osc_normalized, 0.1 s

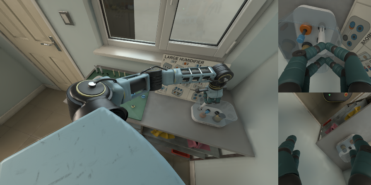R 431 -199 347, 0 0 -100, 0 100 0, 112, tips 19 -66 131, 19 66 131, -19 66 131, -19 -66 131. L 633 58 133, 24 -22 -94, 67 74 0, 0, tips 19 7 131, 19 -5 131, -19 -5 131, -19 7 131. Base. Head 54 52. Camera 99 60 617, 36 50 -79, 81 -59 0

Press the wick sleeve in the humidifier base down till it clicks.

[-0.003, 0.000, 0.001, 0.000, 0.000, 0.000, -1.00, 0.000, 0.000, 0.000, 0.000, 0.000, 0.000, 0.000, 0.000, 0.000, 0.000, 0.000, 0.000, -0.002, 0.002, -0.012, 0.000, 0.000, 0.000, 1.00, 0.000, 0.000, 0.000, 0.000, 0.000, 0.000, 0.000, 0.000, 0.000, 0.000, 0.000, 0.000, 0.000, 0.000, 0.000, 0.000, 0.000]
